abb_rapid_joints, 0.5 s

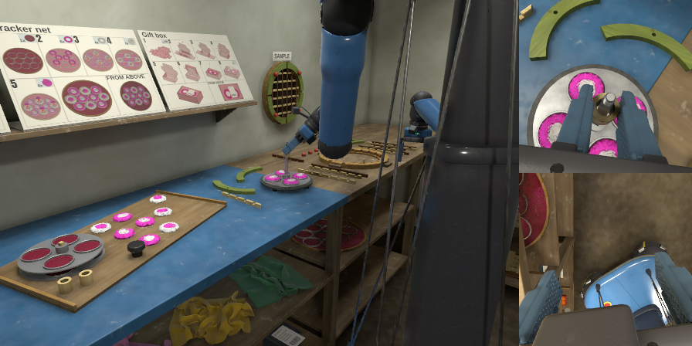R joints -3 24 85 0 -108 28, 572 -187 857, 0 0 -100, -42 -91 0, 94. L joints -8 20 87 -46 -99 -105, 578 308 902, 14 70 -70, 98 -20 -1, 26. Torso joints 670. Base. Camera -788 405 1233, 95 1 -30, 0 -100 -1
T_ROB_R: MoveAbsJ [-3.3,23.5,84.7,0.1,-108.0,28.3], vmax, fine, tool0;
T_ROB_R: g_MoveTo 94.0;
T_ROB_L: MoveAbsJ [-7.7,19.6,86.9,-45.8,-99.1,-104.9], vmax, fine, tool0;
T_ROB_L: g_MoveTo 25.8;
Set_torso [669.9];
Set_base [0.0,0.0,0.0];

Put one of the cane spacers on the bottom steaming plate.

T_ROB_L: MoveAbsJ [-7.6,18.6,76.4,-44.9,-90.7,-96.7], vmax, fine, tool0;
T_ROB_L: g_MoveTo 22.1;
Set_base [0.1,0.0,0.0];
